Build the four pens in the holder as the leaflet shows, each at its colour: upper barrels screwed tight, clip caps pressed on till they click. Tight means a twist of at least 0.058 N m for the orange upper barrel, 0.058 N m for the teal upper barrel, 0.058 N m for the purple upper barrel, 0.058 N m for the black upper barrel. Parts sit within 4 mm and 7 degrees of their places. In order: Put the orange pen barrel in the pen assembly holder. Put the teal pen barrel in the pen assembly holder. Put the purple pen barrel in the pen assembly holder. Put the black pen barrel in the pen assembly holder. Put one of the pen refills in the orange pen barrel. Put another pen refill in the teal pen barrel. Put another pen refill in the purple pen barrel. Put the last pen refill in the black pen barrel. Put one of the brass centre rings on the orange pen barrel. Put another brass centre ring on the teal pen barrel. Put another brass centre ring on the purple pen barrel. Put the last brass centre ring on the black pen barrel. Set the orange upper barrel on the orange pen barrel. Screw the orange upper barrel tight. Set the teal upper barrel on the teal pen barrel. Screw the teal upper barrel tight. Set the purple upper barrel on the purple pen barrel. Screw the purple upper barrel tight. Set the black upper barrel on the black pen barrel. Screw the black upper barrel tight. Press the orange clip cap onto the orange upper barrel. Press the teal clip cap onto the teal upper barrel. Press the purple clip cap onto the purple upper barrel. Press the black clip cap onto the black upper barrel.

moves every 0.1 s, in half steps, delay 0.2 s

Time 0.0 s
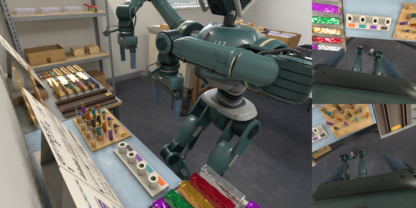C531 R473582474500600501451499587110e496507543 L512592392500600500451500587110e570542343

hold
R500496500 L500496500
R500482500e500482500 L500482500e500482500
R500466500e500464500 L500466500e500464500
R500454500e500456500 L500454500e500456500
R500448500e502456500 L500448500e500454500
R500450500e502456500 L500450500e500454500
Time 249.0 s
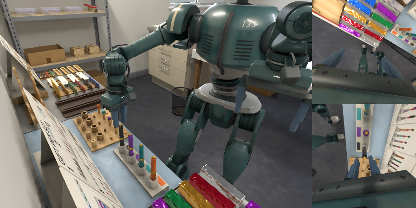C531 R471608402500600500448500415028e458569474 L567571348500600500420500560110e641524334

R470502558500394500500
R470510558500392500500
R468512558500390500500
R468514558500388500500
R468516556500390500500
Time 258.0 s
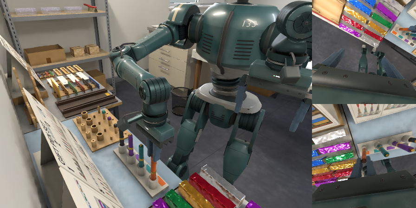C531 R503613359500600499439501579015e474561428 L567570349500600500420500560110e641524334

hold
R499500504
R499484504
R500482500
hold
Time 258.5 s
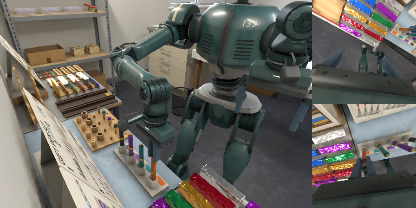C531 R503613359500600500439500579015e474561428 L567571348500600500420500560110e641524334

hold
hold
hold
hold
R500508500
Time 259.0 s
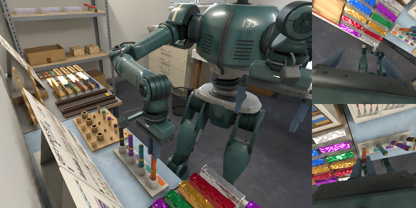C531 R503611359500600500439500579015e474560428 L567570348500600500420500560110e641524334

R500516500
R500514500
hold
hold
R500500500500500500514
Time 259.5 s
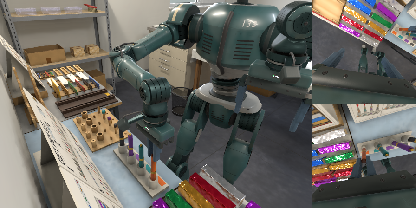C531 R503613359500600500439500579015e474561428 L567570348500600500420500560110e641524334

R500500500500500500513
hold
hold
hold
hold
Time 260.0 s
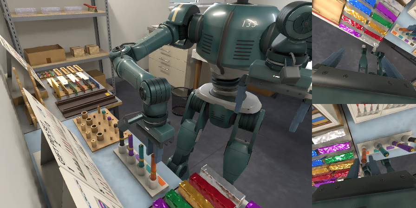C531 R503613359500600500439500579028e474561428 L567571348500600500420500560110e641524334

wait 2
R500480500
R497456504
R487438520
R475434540
R461458562
R450488581e453506577
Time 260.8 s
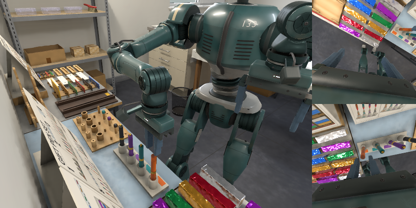C531 R501603362500600500439500579028e469556431 L567571348500600500420500560110e641524334

R444510590502502500500
R447520588
R447524586
R447528586500502498500
R447528586
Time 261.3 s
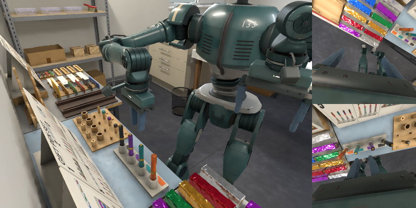C531 R487602384499600500440500580028e458558455 L567571348500600500420500560110e641524334

R445528588
R447528586
R447528586502502500500
R447528586
R445528586
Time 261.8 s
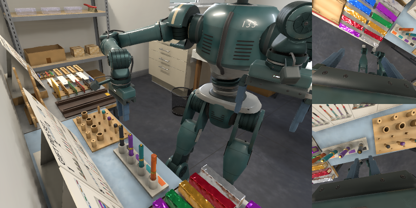C531 R472609408500600500441500580028e455556483 L567571348500600500420500560110e641524334

R447528586
R447528585
R447528586500502500500
R447528585
R448530583
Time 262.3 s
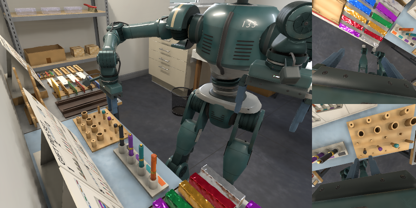C531 R457617431500600500441500581028e459549507 L567571348500600500420500560110e641524334

R450534579502502500500
R459534566
R467532551
R480530533
R489524518
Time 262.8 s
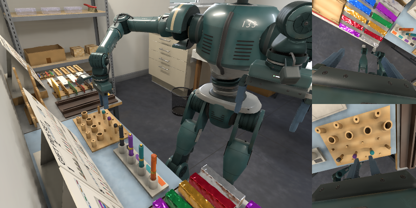C531 R445626451500600500442500582028e464543518 L567571348500600500420500560110e641524334

R495516507
R500510500
hold
R500502500
hold
